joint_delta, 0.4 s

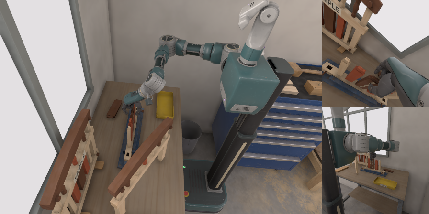R joints 82 24 -92 108 44 -85 87, 534 43 196, 0 -1 -100, 100 0 0, 22, tips 15 21 124, 15 73 125, 6 44 74, -10 40 66, -21 39 60. Torso joints 754. Base. Camera 428 756 951, -4 -72 -70, -99 -4 9

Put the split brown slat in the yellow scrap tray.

R499499494500496504505496t500504500i500495500m500500500r500500500l500500500 T499 B500500500
